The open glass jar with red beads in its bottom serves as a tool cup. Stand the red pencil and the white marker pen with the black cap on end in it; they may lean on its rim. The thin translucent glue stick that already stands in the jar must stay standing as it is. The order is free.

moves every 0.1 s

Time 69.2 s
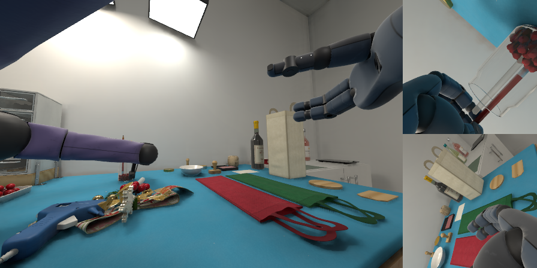C495 R533478297437506577573540556083t517489604i526592607m507592607e612482237 L417505396403490522478499402001t517469605i526452606m507452606e405494309

hold
hold
hold
hold
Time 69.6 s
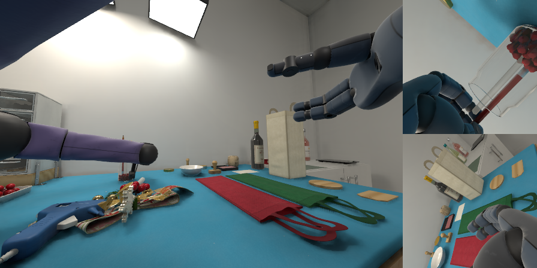C495 R533478297437506577573540556083t517489604i526592607m507592607e612482237 L417505396403490522478499402001t517469605i526452606m507452606e405494309

hold
hold
hold
hold
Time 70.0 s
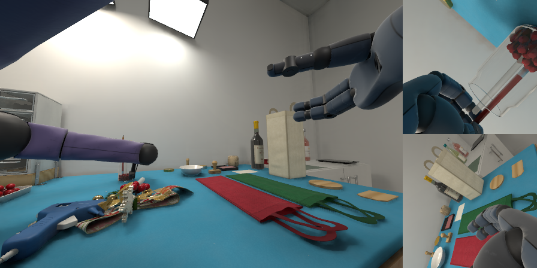C495 R533478297437506577573540556083t517489604i526592607m507592607e612482237 L417505396403490522478499402001t517469605i526452606m507452606e405494309

hold
hold
hold
hold
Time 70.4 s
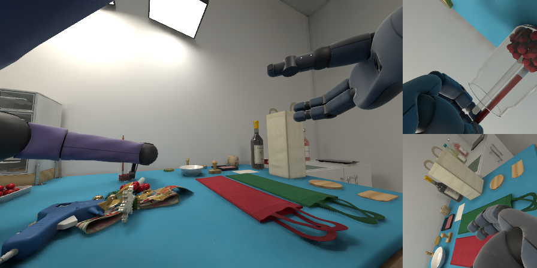C495 R533478297437506577573540556083t517489604i526592607m507592607e612482237 L417505396403490522478499402001t517469605i526452606m507452606e405494309

hold
hold
hold
hold
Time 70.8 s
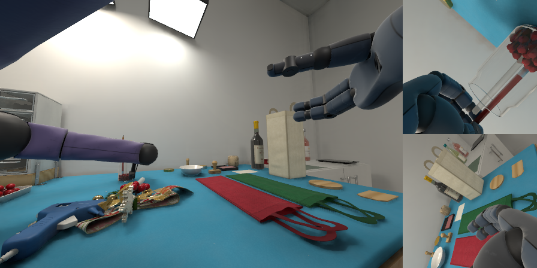C495 R533478297437506577573540556083t517489604i526592607m507592607e612482237 L417505396403490522478499402001t517469605i526452606m507452606e405494309

hold
hold
hold
hold
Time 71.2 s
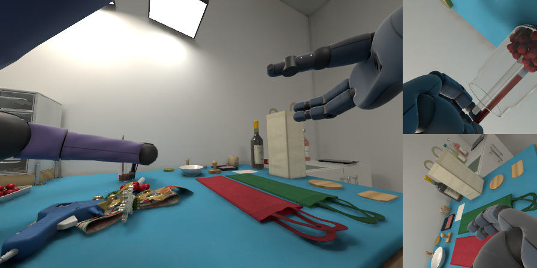C495 R533478297437506577573540556083t517489604i526592607m507592607e612482237 L417505396403490522478499402001t517469605i526452606m507452606e405494309

hold
hold
hold
hold
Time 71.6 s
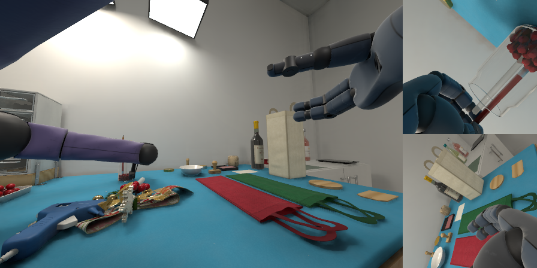C495 R533478297437506577573540556083t517489604i526592607m507592607e612482237 L417505396403490522478499402001t517469605i526452606m507452606e405494309

hold
hold
hold
hold
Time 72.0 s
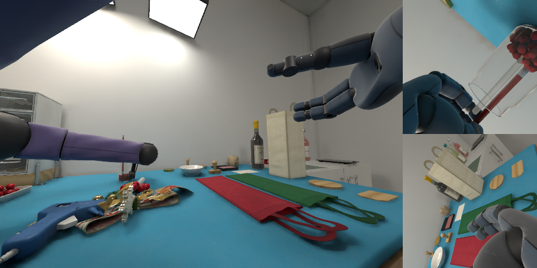C495 R533478297437506577573540556083t517489604i526592607m507592607e612482237 L417505396403490522478499402001t517469605i526452606m507452606e405494309

hold
hold
hold
hold
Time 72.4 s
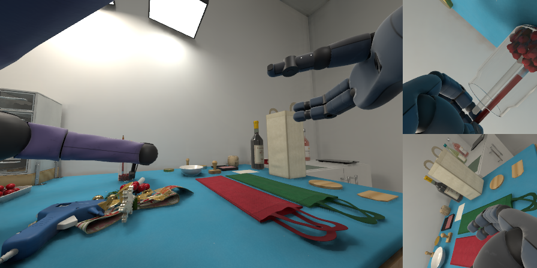C495 R533478297437506577573540556083t517489604i526592607m507592607e612482237 L417505396403490522478499402001t517469605i526452606m507452606e405494309

hold
hold
hold
hold
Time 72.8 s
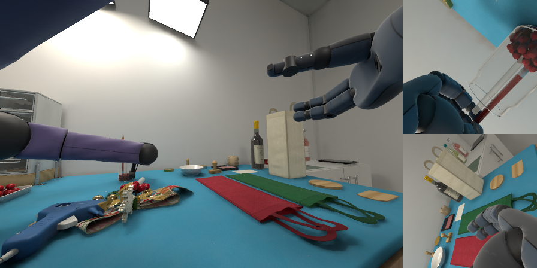C495 R533478297437506577573540556083t517489604i526592607m507592607e612482237 L417505396403490522478499402001t517469605i526452606m507452606e405494309

hold
hold
hold
hold
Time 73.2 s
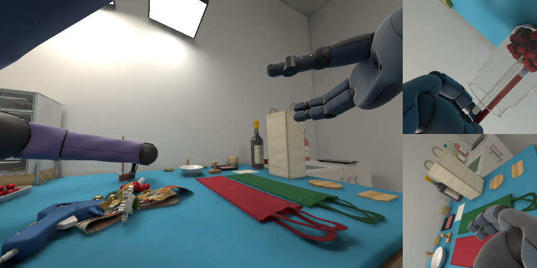C495 R533478297437506577573540556083t517489604i526592607m507592607e612482237 L417505396403490522478499402001t517469605i526452606m507452606e405494309

hold
hold
hold
hold
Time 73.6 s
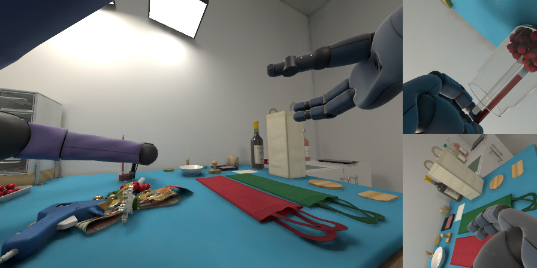C495 R533478297437506577573540556083t517489604i526592607m507592607e612482237 L417505396403490522478499402001t517469605i526452606m507452606e405494309

hold
hold
hold
hold
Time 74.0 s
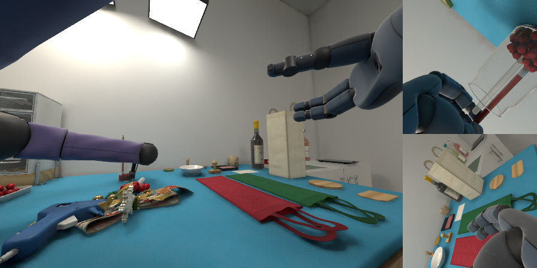C495 R533478297437506577573540556083t517489604i526592607m507592607e612482237 L417505396403490522478499402001t517469605i526452606m507452606e405494309

hold
hold
hold
hold
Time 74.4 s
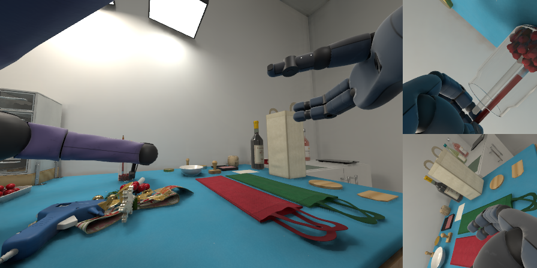C495 R533478297437506577573540556083t517489604i526592607m507592607e612482237 L417505396403490522478499402001t517469605i526452606m507452606e405494309

hold
Lt501491497i500507496m500504498
Lt500498500i500501500m500501500
Lt500502500i500498500m500498500
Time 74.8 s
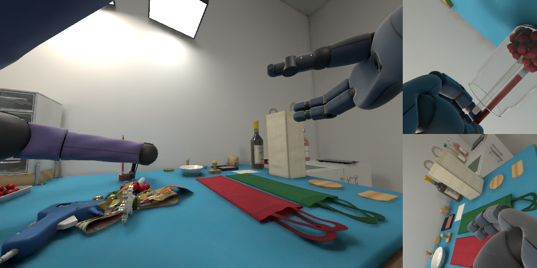C495 R533478297437506577573540556083t517489604i526592607m507592607e612482237 L417505396403490522478499402002t517470606i526452606m507452606e405494309

Lt500503500i500496500m500496500
Lt500507500i500491500m500491500
Lt500515500i500484500m500485500
Lt500511500i500488500m500488500
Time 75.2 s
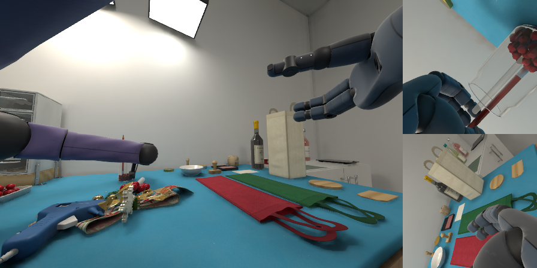C495 R533478297437506577573540556083t517489604i526592607m507592607e612482237 L417505396403490522478499402018t517477606i526443607m507443607e405494309

hold
hold
hold
hold
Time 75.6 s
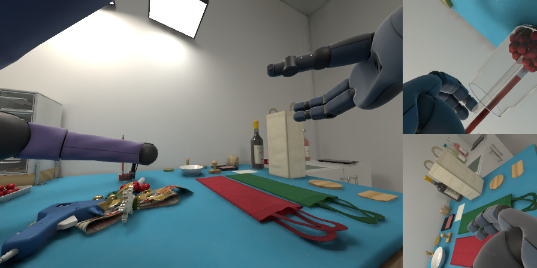C495 R533478297437506577573540556083t517489604i526592607m507592607e612482237 L417505396403490522478499402032t517484606i526436606m507436606e405494309

hold
hold
hold
hold
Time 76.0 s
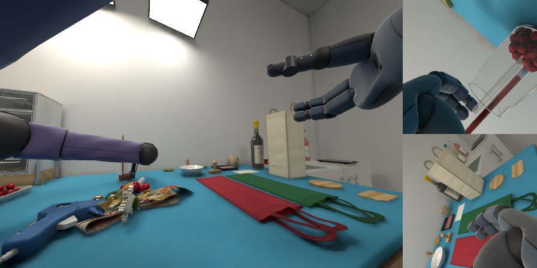C495 R533478297437506577573540556083t517489604i526592607m507592607e612482237 L417505396403490522478499402032t517484606i526436606m507436606e405494309

hold
L504497498
L513493496
L523488493499500499500
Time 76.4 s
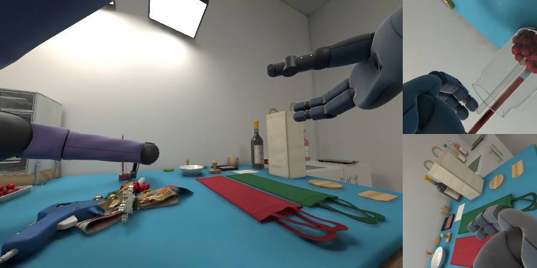C495 R533478297437506577573540556083t517489604i526592607m507592607e612482237 L420504395403490522478499402032t517484606i526436606m507436606e406493310

L531484491498502498500
L530484490496504496500
L522488490492506492500
L512491491490508490500
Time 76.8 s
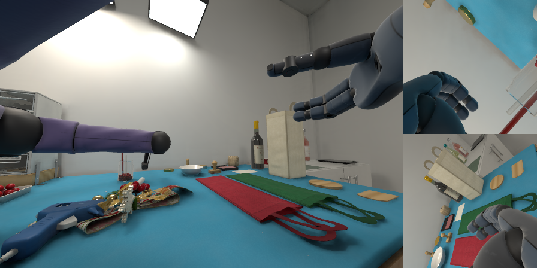C495 R533481300436506576572540557083t517489604i526592607m507592607e613485240 L429501393404499527474494404032t517484606i526436606m507436606e408494311

L506494492489509489500
L504495492489509489500e487491496
R500499499 L504495493489510489500
L504495493489510489500
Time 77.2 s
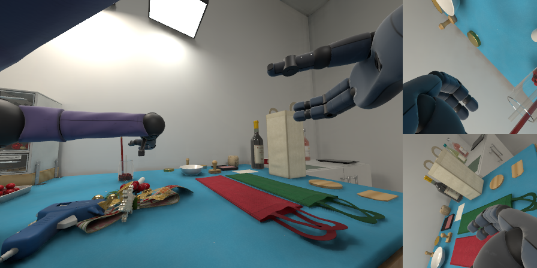C495 R534478294436506576572540557083t517489604i526592607m507592607e613482235 L433497385410520539458484411032t517484606i526436606m507436606e403487304

L503496493489509489500
L503496493489509489500
L503497494489509489500
L503498494489509489500
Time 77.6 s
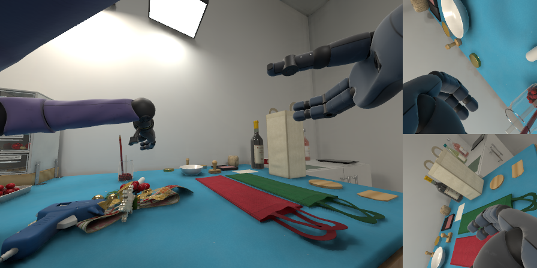C495 R534478294436506576572540557083t517489604i526592607m507592607e613482235 L435497383421541546443479421032t517484606i526436606m507436606e398485302

L503500494489509489500
L503501494489509489500
L503502494489509489500
L503503494489509489500
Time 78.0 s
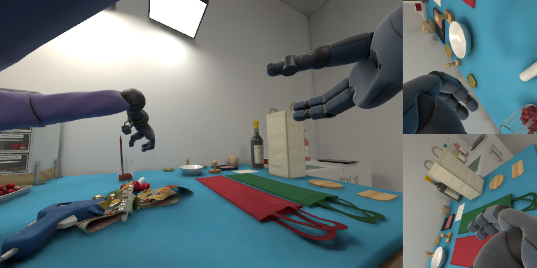C495 R533478294436506576572540557083t517489604i526592607m507592607e613482235 L437498381436561548429477434032t517484606i526436606m507436606e394485300

L502505494489509489500
L503506494489510489500
L503506494489510489500
L503508494489509489500
